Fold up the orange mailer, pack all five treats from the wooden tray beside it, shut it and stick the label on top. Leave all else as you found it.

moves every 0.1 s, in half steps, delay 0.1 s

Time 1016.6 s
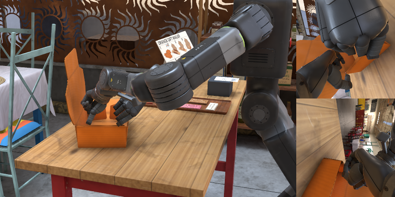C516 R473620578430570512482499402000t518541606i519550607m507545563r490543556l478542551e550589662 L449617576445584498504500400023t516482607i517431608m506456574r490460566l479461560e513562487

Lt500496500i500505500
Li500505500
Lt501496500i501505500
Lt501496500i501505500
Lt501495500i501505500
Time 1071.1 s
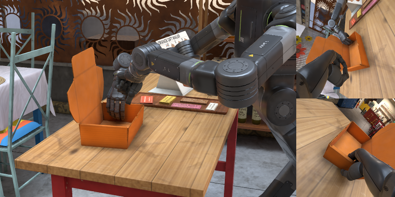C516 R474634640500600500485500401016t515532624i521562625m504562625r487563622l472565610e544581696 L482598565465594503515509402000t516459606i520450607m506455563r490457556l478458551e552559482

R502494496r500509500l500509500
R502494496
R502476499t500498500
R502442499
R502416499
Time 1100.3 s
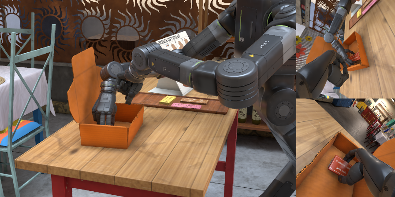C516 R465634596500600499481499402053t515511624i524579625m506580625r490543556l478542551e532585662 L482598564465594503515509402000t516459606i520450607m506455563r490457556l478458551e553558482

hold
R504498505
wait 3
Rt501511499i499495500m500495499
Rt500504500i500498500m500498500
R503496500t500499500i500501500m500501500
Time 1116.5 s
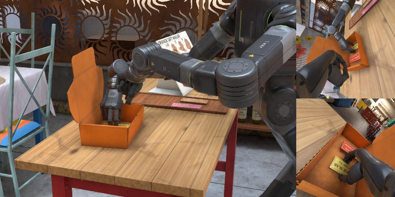C516 R470636619500600498481499402045t515515625i524574626m506574626r489543556l478542551e541592674 L482598564465594503515509402000t516459606i520450607m506455563r490457556l478458551e553558482

Rt500499500i500501500m500501500
Rt500499500i500502500m500501500
Rt500499500i500502500m500502500
Rt500498500i500502500m500502500
Rt500495500i500507500m500506500r500499501l500499501
Rt500491500i500511500m500511500r500498504l500500503
Rt500493500i500510500m500510500r500499503l501498505
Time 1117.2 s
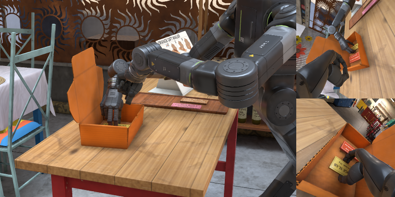C516 R470636619500600498481499402058t515509625i524583626m506582626r490541558l478541552e541592674 L482598564465594503515509402000t516459606i520450607m506455563r490457556l478458551e553558482

Rr500499507l500499503
Rl501498504
Rl501499504
Rr500500502l501499503
Rr500500502
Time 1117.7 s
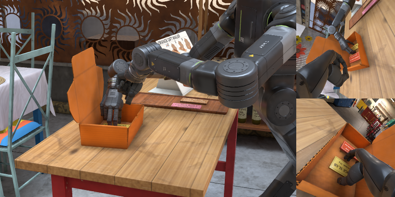C516 R469636619500600498481499402068t515505625i524588626m506588626r490540565l479539559e541592674 L482598564465594503515509402000t516459606i520450607m506455563r490457556l478458551e553558482

R503490500l500500501
R503454500
R501414502
R502394503
R509396509
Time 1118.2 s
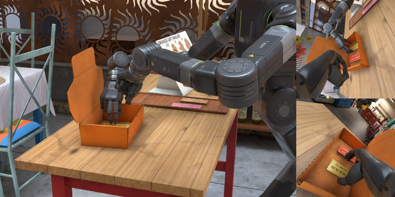C516 R470623619500600498481498402068t515505625i524588626m506588626r490540566l478539560e539589676 L482598564465594503515509402000t516459606i520450607m506455563r490457556l478458551e553558482

R522414521500502500500
R539434536
R559460554500502500500
R572478569500502500500
R582492579499502498500
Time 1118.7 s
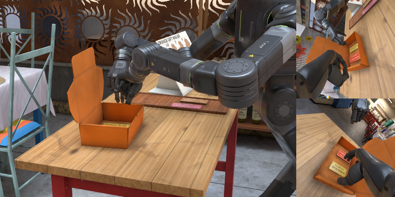C516 R480609629499600499479498402069t515505625i524588626m506588626r490540566l478539560e546588688 L482598564465594503515509402000t516459606i520450607m506455563r490457556l478458551e553558482

R587496582499504498500
R588498584
R590500583499504498500e597490573
R590500583
R589500581499502498500
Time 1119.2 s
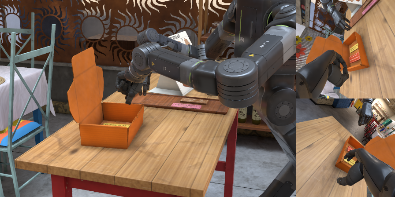C516 R502609650500600497476497403069t515505625i524588626m506588626r490540566l478539560e569586708 L482598565465594503515509402000t516459606i520450607m506455563r490457556l478458551e553558482

R587500582500504500500
R587502582e615470545
R587502582502504499500e616478527
R587504582500504497500e616488510
R587506582500506497500e614494494
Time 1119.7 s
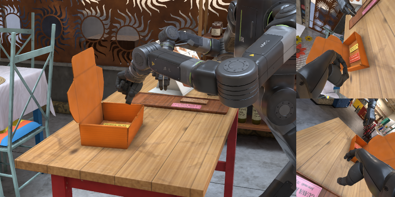C516 R523609670499600497473497404069t515505625i524588626m506588626r490540566l478539560e598580717 L483598565465594503515509402000t516459606i520450607m506455563r490457556l478458551e553558482

R586508584502506499500
R584508582502506499500
R583512580502506499500
R578522577502506499500
R573532573503506498500
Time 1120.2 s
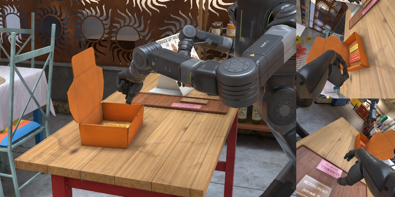C516 R544612690498600498468497405068t515505625i524588626m506588626r490540566l478539560e623580710 L483598565465594503515509402000t516459606i520450607m506455563r490457556l478458551e553558482

R563546563
R554552554500504497500
R534538532
R514516512
hold
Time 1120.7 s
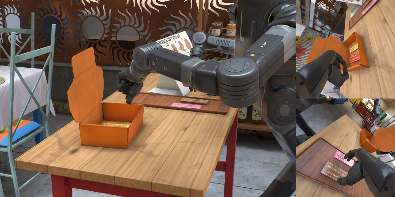C516 R555621701499600498466498406068t515505625i524588626m506588626r490540566l478539560e633579705 L483598565465594503515509402000t516459606i520450607m506455563r490457556l478458551e553558482

hold
hold
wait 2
R495500496
hold
hold
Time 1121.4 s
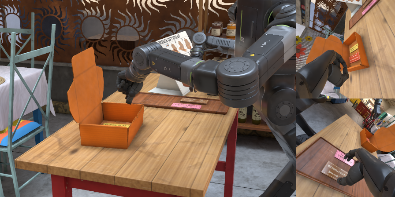C516 R555621701500600498466498406068t515505625i524588626m506588626r490540566l478539560e632579705 L483598565465594503515509402000t516459606i520450607m506455563r490457556l478458551e553558482

hold
R504526499500502500500
R509554499500504500500
R509564499
R506552498
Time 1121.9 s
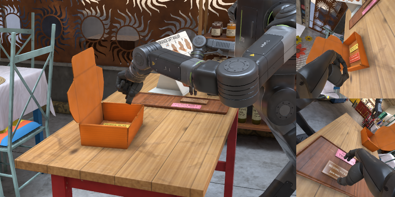C516 R556628701500600498464498407068t515505625i524588626m506588626r490540566l478539560e633582702 L483598565465594503515509402000t516459606i520450607m506455563r490457556l478458551e553558482

R502540499
R500530497
R499518498
hold
hold
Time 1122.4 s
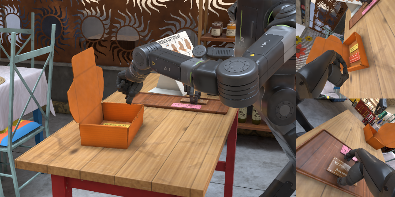C516 R556636701500600498464498407069t516505625i524588626m506588626r490540566l478539560e633583700 L483598565465594503515509402000t516459606i520450607m506455563r490457556l478458551e553558482

Rt499501500
R499498498500502500500
hold
hold
Rt500504500i500496500m500495500
hold
